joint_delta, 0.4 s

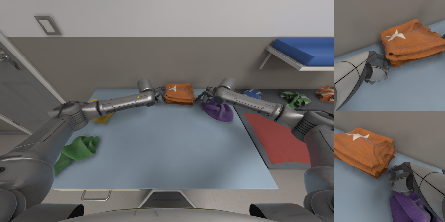R joints 49 57 -59 101 59 -56 63, 685 -237 781, -20 31 -93, 98 0 -21, 0, tips 27 86 102, 30 121 131, 5 42 72, -11 40 63. L joints 58 37 -66 97 47 -63 83, 687 27 781, -19 -35 -92, -98 -1 20, 0, tips 27 -85 102, 30 -119 131, 6 -44 71, -11 -40 64. Torso joints 642. Base. Head 0 48. Camera 135 -1 1339, 67 0 -75, 0 -100 0

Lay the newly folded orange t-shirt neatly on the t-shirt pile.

R485519499539488500521500t500500501i502500500m500500498r500500500 L485511500542483486520500t500500500i502501501m500500499r500500500 B500500500
